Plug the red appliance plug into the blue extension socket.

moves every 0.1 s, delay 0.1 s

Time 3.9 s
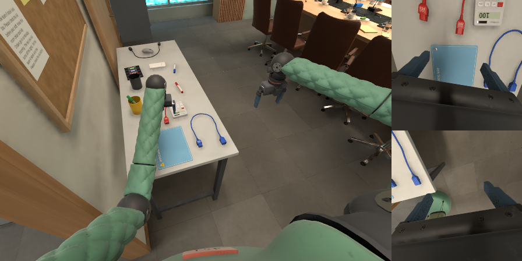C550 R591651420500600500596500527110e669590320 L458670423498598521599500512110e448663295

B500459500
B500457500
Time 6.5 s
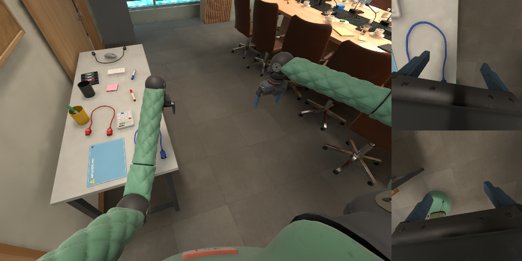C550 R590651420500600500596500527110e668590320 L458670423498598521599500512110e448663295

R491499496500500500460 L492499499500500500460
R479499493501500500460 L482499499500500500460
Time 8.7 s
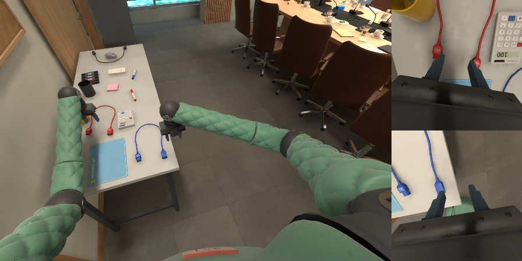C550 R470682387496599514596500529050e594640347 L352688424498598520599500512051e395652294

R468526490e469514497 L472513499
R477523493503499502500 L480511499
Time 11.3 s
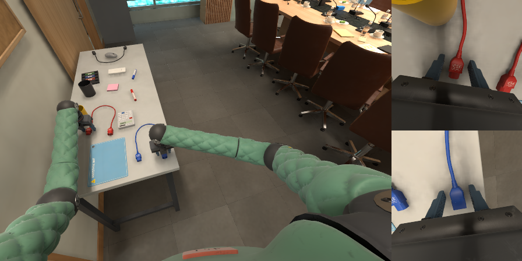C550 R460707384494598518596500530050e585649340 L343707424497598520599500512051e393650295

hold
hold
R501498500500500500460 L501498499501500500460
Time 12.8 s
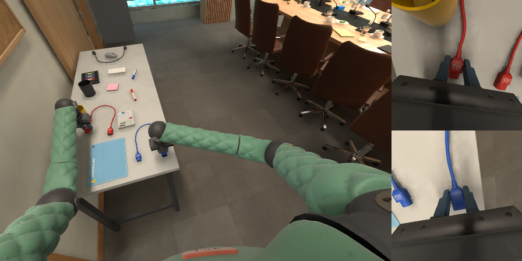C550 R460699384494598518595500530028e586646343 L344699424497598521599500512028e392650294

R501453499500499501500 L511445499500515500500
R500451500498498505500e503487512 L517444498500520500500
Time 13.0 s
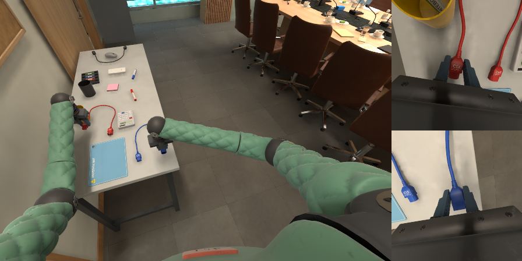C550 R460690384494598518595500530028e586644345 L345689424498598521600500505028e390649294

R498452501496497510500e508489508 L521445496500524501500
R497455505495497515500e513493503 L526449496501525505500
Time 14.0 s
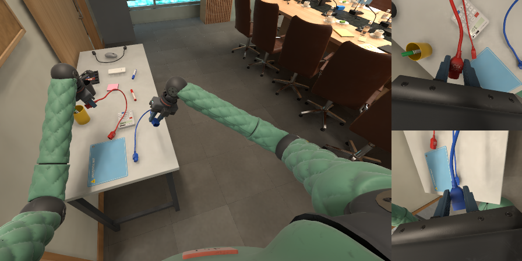C550 R453649395439579493573559533028e594642345 L379649420496594534566528430028e384652286

R489477521491497519500 L548495493509524506500
R488479520491497519500 L549501493509524505500
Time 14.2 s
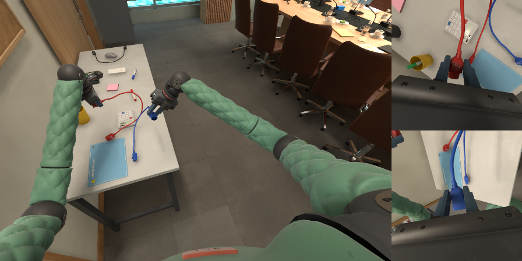C550 R450645400430570487564570531028e591644344 L389647418498592540552535422028e384654282

R487480521491497519500 L549506492509524504500
R488483521491497518500 L548509492510524502500e507513486
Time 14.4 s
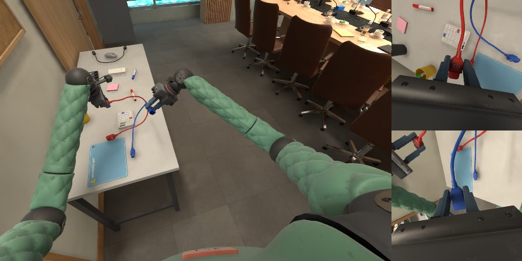C550 R448640405421558480553581527028e587646343 L399648417502589546535542416028e384657279

R489485520491497518500 L547511493510524501500e508513486
R489488519491497518500 L547512493510524501500e506511486
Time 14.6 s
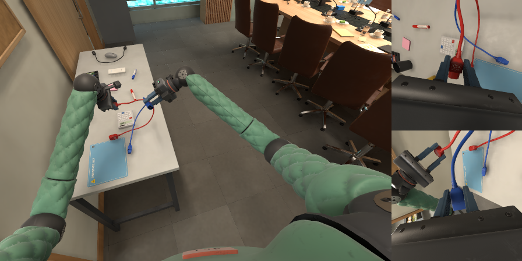C550 R445637409415546474541588522028e582648343 L410650416509586551520548415028e386660275

R489490519490496519500 L546512493511524500500e504508487
R490493517489496519500 L545513492511524499500e504508487
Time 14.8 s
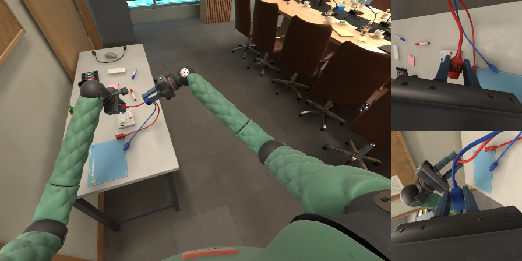C550 R443635414411532469528594517028e575650342 L419653415517582555504555416028e386662271

R491495515489497518500 L542512493511524498500e503506490
R492496513489497517500 L541512493510525498500e502505493
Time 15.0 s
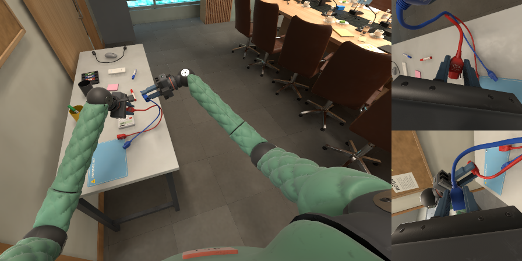C550 R441634418408517464515598509028e568652340 L428656413527578557491561421028e386664268

R493498511489497517500 L538511493510524497500
R495509509489497517500 L533510494510524496500
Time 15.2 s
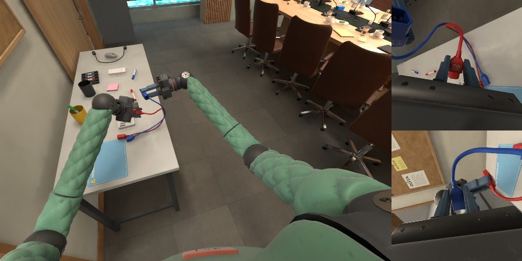C550 R439634421408503461503600501028e561653339 L437659412538573557478567429028e386664266

R496523506489497518500 L531510494509524495500
R497536503489497516500 L524508495508522494500
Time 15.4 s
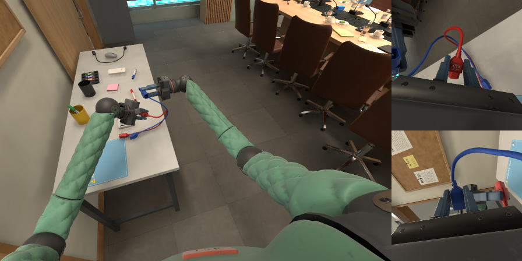C550 R438637423409488460491599493028e554655337 L444662411550568554468572439028e386664265

R499546500490497515500 L520506495507521494500e504498507
R500546499491497513500 L514504496506519494500e505498510
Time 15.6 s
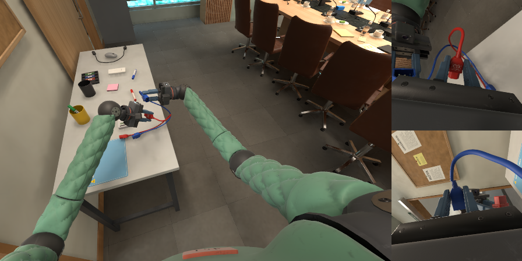C550 R438645424412474459479597484028e547656335 L449664410561563549462577448028e386664265

R501540498491497511500 L511502497506517495500
R501530498492498510500 L508501498505515495500
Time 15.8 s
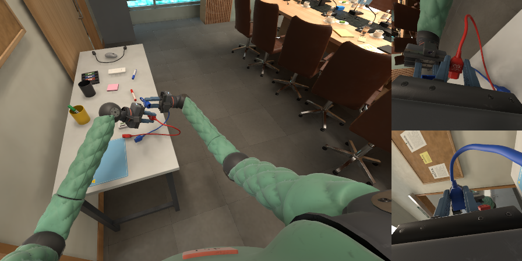C550 R438655424416464459471593478028e541656334 L451665410569558543459581457028e386664266

R501520498493499509500 L506500498504511496500
R501510498495499507500 L504499498503506496500
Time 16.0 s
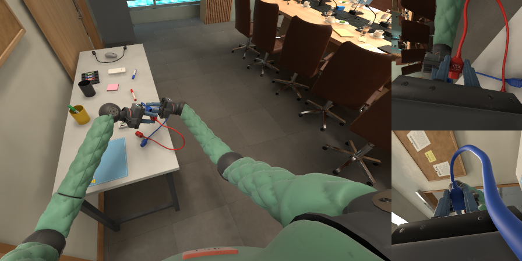C550 R438662423419456461465589472028e537655334 L453665409575554537458583464028e387664267

R501502499497500504500 L502498499502502497500
R501499499499500502500
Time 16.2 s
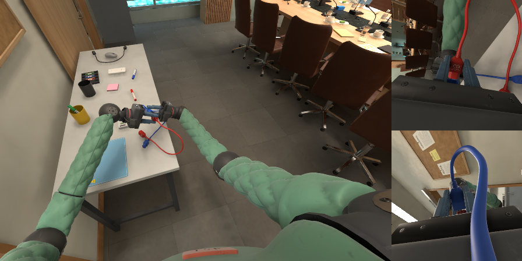C550 R438663423422451462461586469028e535654334 L453665409578551536459585467028e387664267

hold
L501499499500500500500
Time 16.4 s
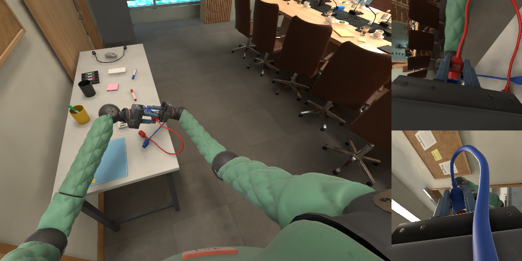C550 R438664423422450462460586468028e534654334 L453665409578551536460586468028e387664267

hold
hold
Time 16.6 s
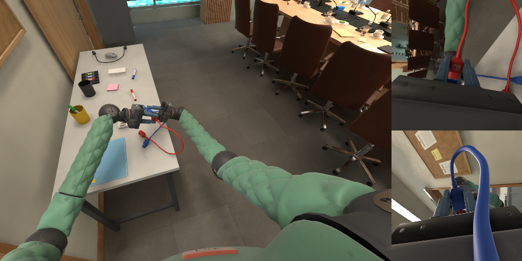C550 R438664424422450462460586468028e534654335 L453665409578550536460586468028e387664267

hold
hold
R502498498499500501500
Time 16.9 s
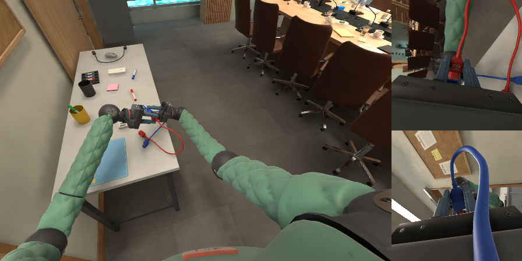C550 R438664424422450462460586468028e534654334 L453665409578550536460586468028e387664267

hold
hold
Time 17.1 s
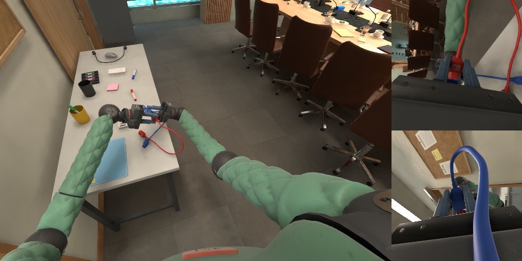C550 R438664423422449463460586468028e534654334 L453665409578551536460586468028e387664267

hold
R503497498499499501500 L500498501501500499500
R504497496499499502500 L499498502502501498500
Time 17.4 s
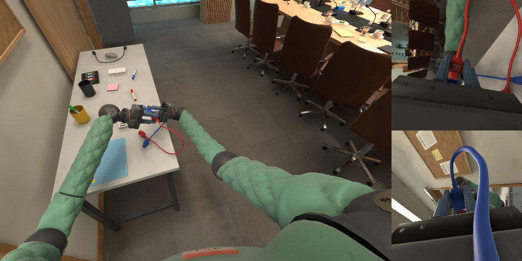C550 R438664423422449462460586468028e534654334 L453665409578550536460586468028e387664267

R504498495 L499499502
R504498496 L499499502
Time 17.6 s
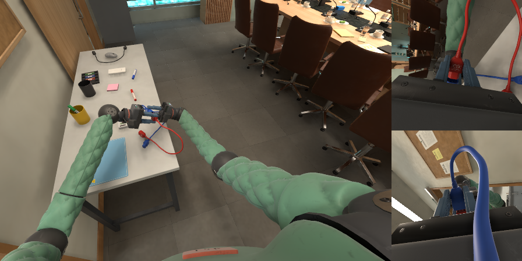C550 R439664423423448462459585467028e534655333 L452665410580549536461587470028e388664267

R504498496 L499498502
R504498496 L499498502
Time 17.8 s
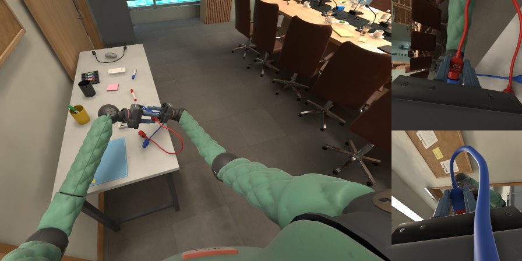C550 R439663422423448462459585467028e535655333 L452665410580548536461587470028e388664268

R504498494 L497498504
R505498494 L498499504
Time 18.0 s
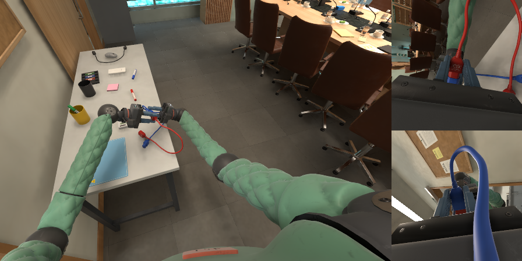C550 R440664422423448462459585467028e536656332 L452665411580548536461587470028e388664268

R505498494 L497499504
R505498493 L496499505
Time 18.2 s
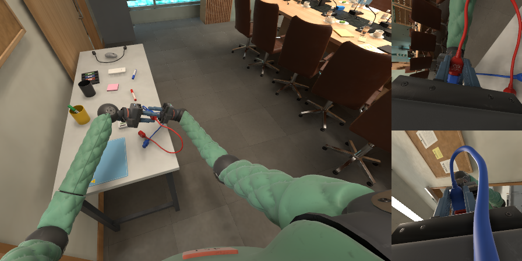C550 R440664421423449463459585467028e536657331 L451665411580549535461587470028e388663269

R505497492 L495498506
R505498492 L495498506
